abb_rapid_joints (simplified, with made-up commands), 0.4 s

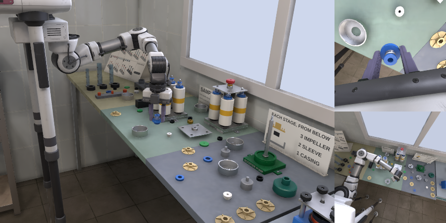R joints -3 104 94 113 79 80 27, 511 -367 106, 1 -1 -100, 70 -71 1, 38. Torso joints 664. Base. Camera -41 -1379 588, 47 80 -36, 87 -50 4
MoveAbsJ [-3.4,104.1,94.0,113.5,79.1,80.3,26.5], v10, fine, tool0;
g_MoveTo 38.3;
Set_torso [664.2];
Set_base [0.0,0.0,0.0];

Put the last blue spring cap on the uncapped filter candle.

MoveAbsJ [-15.3,108.5,84.8,114.0,71.3,86.5,36.2], v300, fine, tool0;
g_MoveTo 35.2;
